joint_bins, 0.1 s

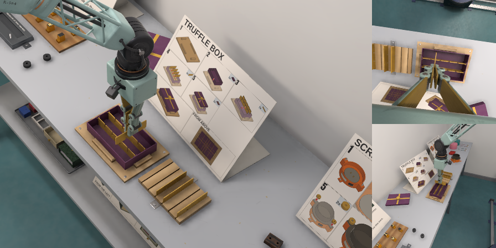R joints 13 49 84 -1 46 -12, 900 -210 104, 0 -1 -100, 0 100 -1, 1. Torso joints 167. Camera 188 -1094 1491, 47 44 -77, 75 -66 8

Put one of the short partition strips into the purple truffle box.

124 127 131 128 126 132 0 128
